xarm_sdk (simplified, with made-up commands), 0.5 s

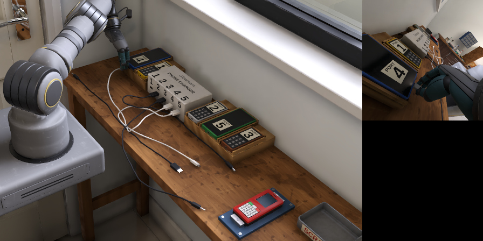R 450 279 844, 2 -5 -100, -20 -98 4, 4, tips 11 34 103, 18 50 106, 4 51 106. Base. Camera -267 -941 1689, 50 63 -60, 81 -59 5
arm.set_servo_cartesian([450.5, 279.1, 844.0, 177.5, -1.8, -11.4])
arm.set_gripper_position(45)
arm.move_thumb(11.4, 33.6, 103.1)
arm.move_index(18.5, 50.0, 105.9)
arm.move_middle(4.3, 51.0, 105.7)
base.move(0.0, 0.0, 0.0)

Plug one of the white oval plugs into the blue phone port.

arm.set_servo_cartesian([457.7, 281.1, 845.0, 178.6, -4.3, -16.0])
arm.set_gripper_position(2)
arm.move_thumb(21.6, 76.8, 67.4)
arm.move_index(15.2, 14.3, 82.4)
arm.move_middle(3.9, 30.2, 94.9)
base.move(0.2, 0.1, 0.0)
